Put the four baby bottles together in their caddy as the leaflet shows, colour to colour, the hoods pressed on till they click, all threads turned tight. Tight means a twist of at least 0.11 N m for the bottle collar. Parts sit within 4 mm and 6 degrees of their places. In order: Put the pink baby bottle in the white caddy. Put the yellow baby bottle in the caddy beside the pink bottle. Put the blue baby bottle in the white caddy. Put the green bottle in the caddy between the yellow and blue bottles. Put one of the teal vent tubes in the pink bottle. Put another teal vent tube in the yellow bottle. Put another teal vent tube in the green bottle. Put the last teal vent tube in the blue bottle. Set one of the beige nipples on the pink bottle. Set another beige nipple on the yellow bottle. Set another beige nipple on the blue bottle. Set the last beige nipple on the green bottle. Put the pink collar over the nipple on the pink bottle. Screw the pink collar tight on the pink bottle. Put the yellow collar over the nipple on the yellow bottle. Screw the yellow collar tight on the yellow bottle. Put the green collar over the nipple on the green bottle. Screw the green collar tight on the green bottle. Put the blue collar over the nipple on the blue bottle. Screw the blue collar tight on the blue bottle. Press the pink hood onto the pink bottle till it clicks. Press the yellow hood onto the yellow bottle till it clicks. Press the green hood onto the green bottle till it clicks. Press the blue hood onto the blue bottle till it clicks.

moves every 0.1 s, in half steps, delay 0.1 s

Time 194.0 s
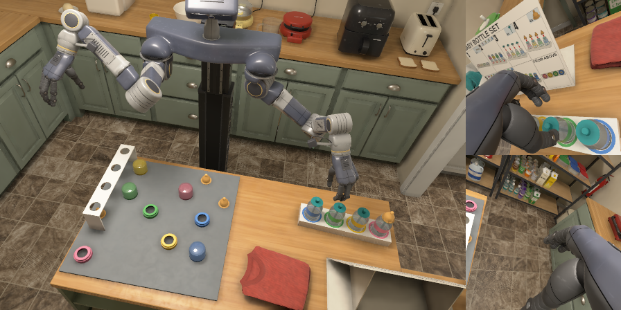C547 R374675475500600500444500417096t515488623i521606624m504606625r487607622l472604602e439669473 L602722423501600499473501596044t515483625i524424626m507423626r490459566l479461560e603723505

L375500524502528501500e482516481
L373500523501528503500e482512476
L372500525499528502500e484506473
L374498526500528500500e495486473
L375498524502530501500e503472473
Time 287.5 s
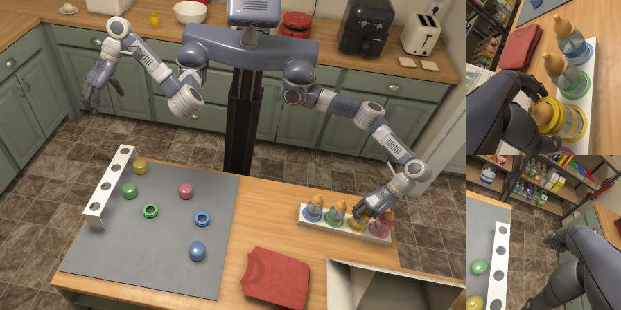C547 R410675468500600500443500418096t515488623i521606624m504606625r487607622l472604602e475669466 L640745417500600501588499547062t515492624i524415625m506415625r490457557l478459552e648698501

L497498503497402501500m501500501l501502504
L497498503498410499500r500500503l501501504
L497496501500420500500r500500502l500500502e505456537
L497498501499424502500l500500502
L497498501497426501500
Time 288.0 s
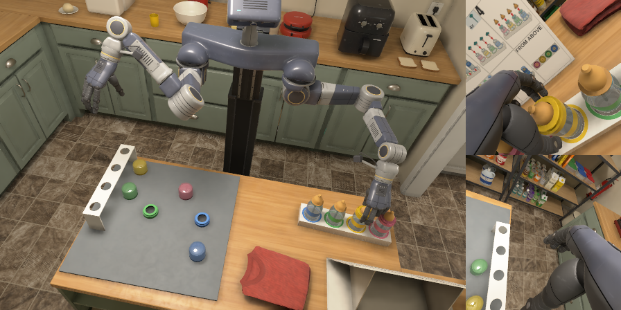C547 R410675468500600500443500418096t515488623i521606624m504606625r487607622l472604602e475669466 L640745418500600501522499598064t515493624i524414625m507414626r490459564l479461559e652692520

L498498504498428499500r500501501
L497498501500428500500
L497498501500424500500
L497498501500420500500
L500498500500412500500
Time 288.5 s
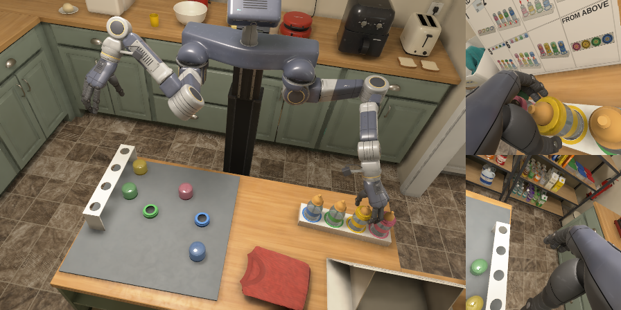C547 R410675468500600500443500418096t515488623i521606624m504606625r487607622l472604602e475669466 L639745418500600500454500589064t515493624i524414625m507414626r490460566l478461560e651681516

L500498500500404500500e482496410
L499496502500402500500
L498496504501402498500t500496500i500505500m500504500e470504407
L498498504503414499500t500495500i500506500m500505500
L497500503502432501500t500495500i500506500m500505500
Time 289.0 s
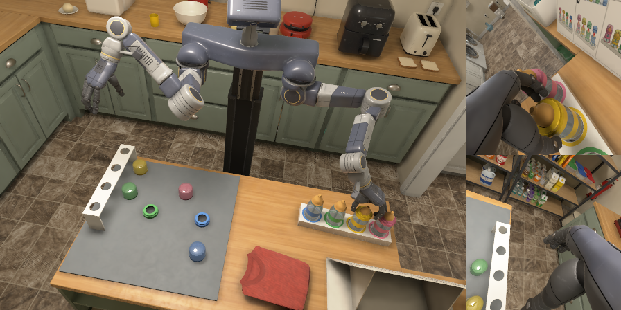C547 R410675468500600500443500418096t515488623i521606624m504606625r487607622l472604602e475669466 L639745417500600499402500521062t515492624i524415625m507415626r490460566l478461560e646681494

L496500505502462501500t500495500i500505500m500505500
Lt500501500i500501500m500502500
L500500504500498500500t501490499i499504500m500504499r500500499l501500499e496496494
Lt501479497i499509499m499509497r500500497l501500497e497494497
Lt502471495i499513499m499513497
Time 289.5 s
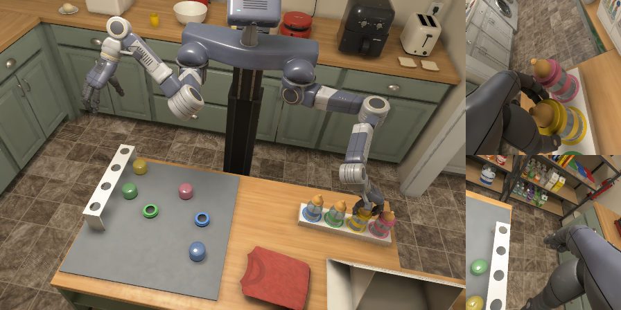C547 R410675468500600500443500418096t515488623i521606624m504606625r487607622l472604602e475669466 L639745418500600500401500489054t515489624i524420625m507420626r490460566l479461560e643683486

Li499513498r500500497l501500497
Lt502471495i499515498m500515497r500500497
L499508502t502472494m500515496r500500497l500500498
L499514502500504500500r500500497l500500498
L499516502502528501500
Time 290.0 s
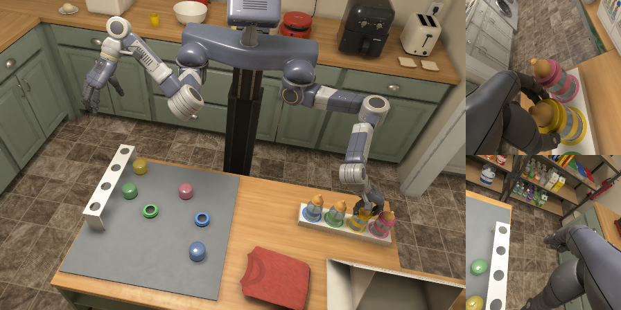C547 R410675468500600500443500418096t515488623i521606624m504606625r487607622l472604602e475669466 L639745417500600500401500488051t515487624i524422625m506421625r490460561l479461555e643682486

L499514502502554501500m500514497r500499497l500499498
L499514502501578503500e527490565
L499514502501594503500e529490581
L498514504500600500500i498513498m500513497r499499499l500499499e527498591
L498514504500600500500e521508589
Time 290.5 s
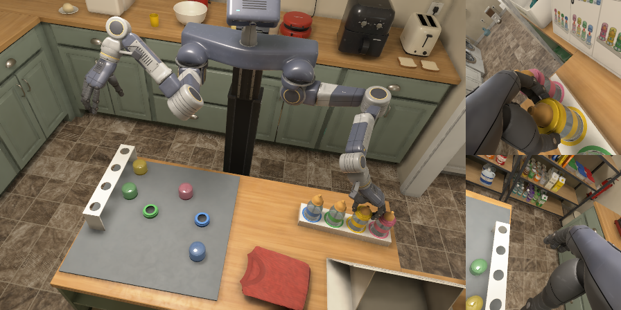C547 R409675469500600500443500418096t515488623i521606624m504606625r487607622l472604602e475669466 L639745417500600500409500542051t515487624i524422625m506422625r491459557l479460553e648680499

L500514504501590503500e514510575
L500516504501582503500t501471495r500499499l500499499e507502556
L500516504499578502500e503506541
L500514504500572500500
L500514504500570500500
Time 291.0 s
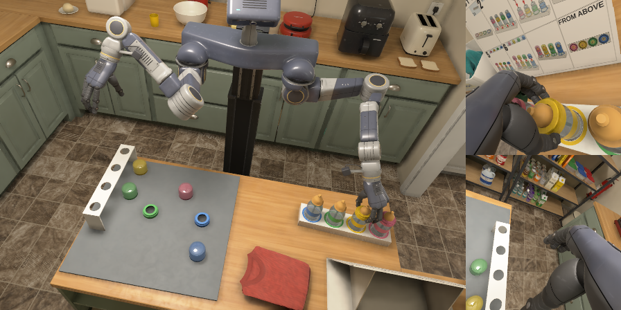C547 R409675469500600500443500418096t515488623i521606624m504606625r487607622l472604602e475669466 L639745417500600500470500595051t515487624i524422625m506422625r490458556l478458551e651680518

L503514503501570503500
L503514503501572503500e500580496
L501514503500576500500e494594475
L503514503500584500500e490572454
L503516503502594501500e488534431
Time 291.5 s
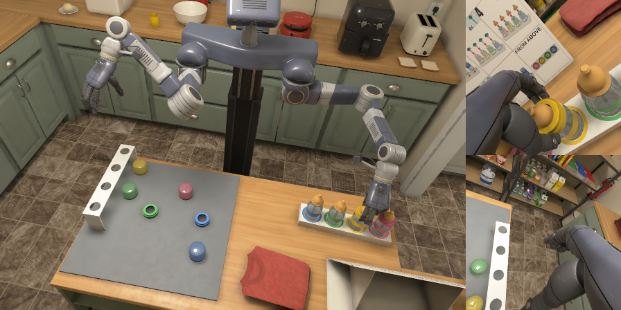C547 R409675469500600500443500418096t515488623i521606624m504606625r487607622l472604602e475669466 L639745417500600500536500593051t515487624i524422625m506422625r490458556l478458551e651696518

L501516503502600501500e483512413
L501514503500600500500e477498402
L501514503500588500500e473488404
L502514501500574500500t500475496i499512498m500511498r500499500e471480414
L502506501501546498500t500489499i500505499m500505499
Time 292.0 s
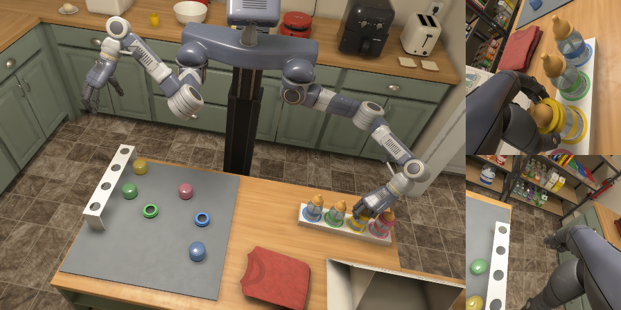C547 R410675468500600500443500418096t515488623i521606624m504606625r487607622l472604602e475669466 L639746418499600499595501531051t515487624i524422625m506422625r490458556l478458551e647698496

L502498501t500501500i500499500m500499500r500501500
L503496503t500502500i500498500m500498500r500501500
L501498503500496500500t500501500
L498498504500476500500t500501500i499499500m500499500
L498498504500450500500t500504500i499495500m500495500r500500501l500500501
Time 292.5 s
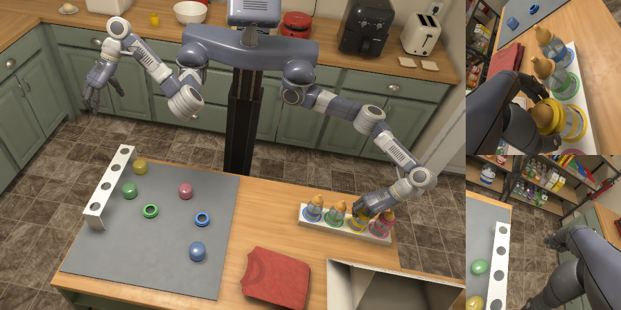C547 R410675468500600500443500418096t515488623i521606624m504606625r487607622l472604602e475669466 L639745417500600500599500513056t515490624i524420625m506419625r490458556l478458551e645695490

L498498504500426500500i500494500m500495500r500500503l500502504e526514578
L498498504500410500500t500502500i500496500r500501503l500501503
L498498504498404499500r500501506l501502505e520496591
L497498503498402499500t500499500r500501505l500500503
L497498503497410501500r500500504l500500502e509460561
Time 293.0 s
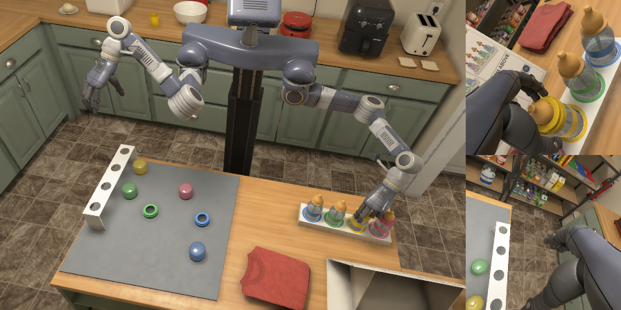C547 R410675468500600500443500418096t515488623i521606624m504606625r487607622l472604602e475669466 L640745417500600501567499574064t515493624i524414625m506414625r490459560l478460555e651697511

L497496501497422501500r500500502l500500502e507438538
L499498502500426500500r500500502
L499498502500428500500r500500502
L497498503498432499500l501500501
L497500503500430500500e498490479
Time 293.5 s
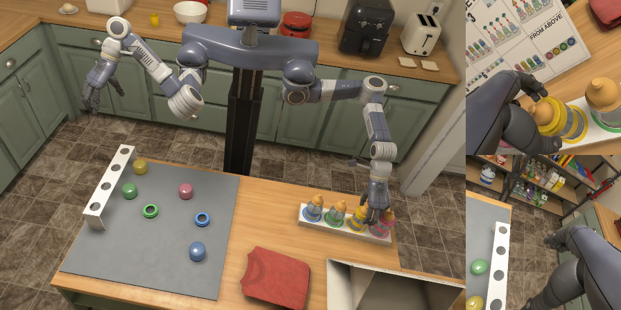C547 R410675468500600500443500418096t515488623i521606624m504606625r487607622l472604602e475669466 L640745417500600500497500600063t515492624i524414625m506414625r490460565l478460559e652682520

L497498501500420500500l501501501e502542466
L500496500500412500500
L502498501500406500500
L499500502500402500500e483500411
L497498501500400500500
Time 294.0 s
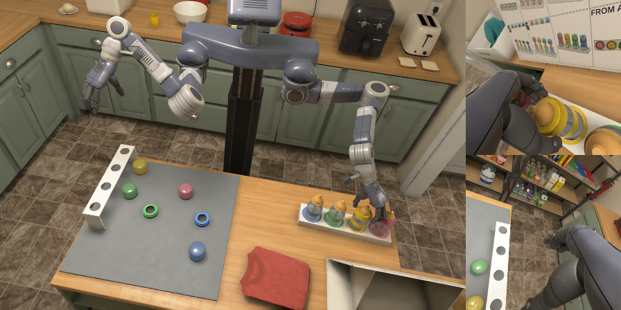C547 R410675468500600500443500418096t515488623i521606624m504606625r487607622l472604602e475669466 L639745418499600500428499570063t515492624i524414625m506414625r490460566l479461560e651684509

L498498504501402498500t500496500i500505500m500504500e465492398
L498498504503414499500t500495500m500505500
L498496504503432499500t500495500i500505500m500505500
L496498505502460501500t500496500i500505500m500505500e482502463
Lt500501500i500501500m500505500
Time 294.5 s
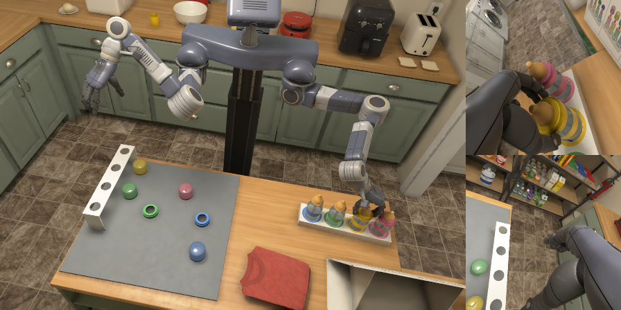C547 R410675468500600500443500418096t515488623i521606624m504606625r487607622l472604602e475669466 L640745417500600499400500494055t515489624i524419625m506419625r490460566l479461560e644684488

Lt500495500i500502500m500502500
Lt501483498i499506499m500505499r500500497l500500498
Lt502472495i499512498m500509497l500500497
L499502502t502472495i499513499m500512497r500500497l501500497
L499510502t502472494i499516498m500514497r500500497l501499497
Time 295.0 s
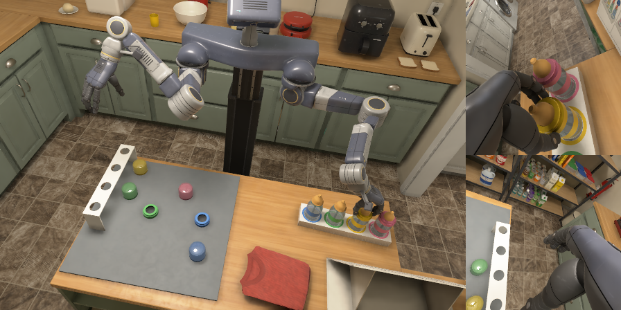C547 R410675468500600500443500418096t515488623i521606624m504606625r487607622l472604602e475669466 L639745417500600500401500489051t515486624i524420625m506420625r490460564l479461558e643684486

L498516504500506500500r500500497
L499518502500530500500r500500497l500500498
L502516501502556501500t502471494r500500497l500500498
L501516503501580503500e529492571
L501516503501594503500r499499497l500499498e531492587
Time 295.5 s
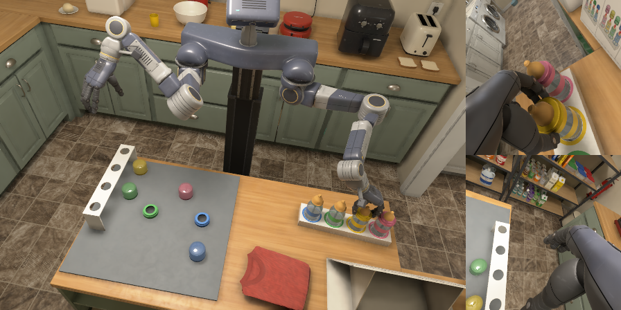C547 R409675469501600500443500418096t515488623i521606624m504606625r487607622l472604602e475669466 L639746418501600500401501510051t515487624i524421625m506421625r491460560l479461554e645684491

L499516502502600501500e527500591
L499516502502598501500e520510586
L498516504501590503500t503471494r500499499l500499499e513508574
L498516504501582503500e507498558
L500516504502576501500e504506544
